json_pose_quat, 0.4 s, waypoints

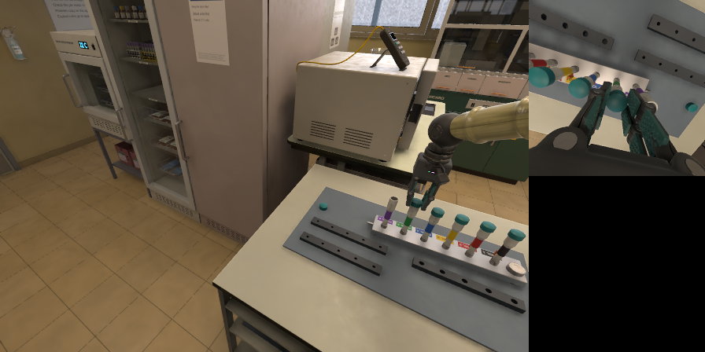R 786 -383 183, 0 0 -100, 38 93 0, 29. Base. Camera 138 11 671, 82 11 -56, 13 -99 0
{"arm": {"position": [0.786, -0.383, 0.183], "rotation": [0.001, 0.192, 0.981, -0.002], "gripper": 0.029}, "base": [0.000, 0.000, 0.000]}

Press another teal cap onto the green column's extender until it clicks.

{"arm": {"position": [0.786, -0.383, 0.165], "gripper": 0.019}}
